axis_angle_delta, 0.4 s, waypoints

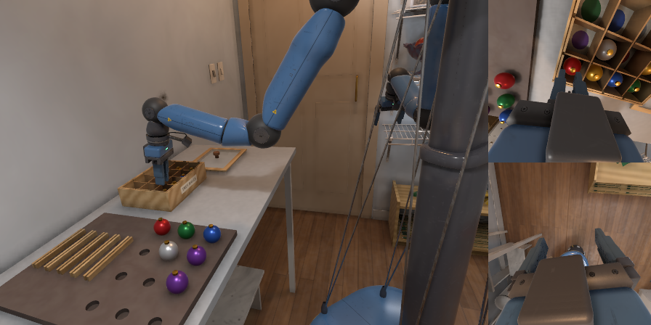R 413 -432 80, 29 -19 -94, -54 -84 0, 94. L 410 620 101, 8 9 -99, 77 -63 0, 18. Base. Camera -489 751 477, 84 -40 -37, -46 -88 -9

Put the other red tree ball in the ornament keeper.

right position: 0.0 0.0 0.0
left position: -15.0 4.2 0.8; rotation: 0.17 -0.09 0.98 17.8; gripper: 2.6
base: 0.0 0.0 0.0
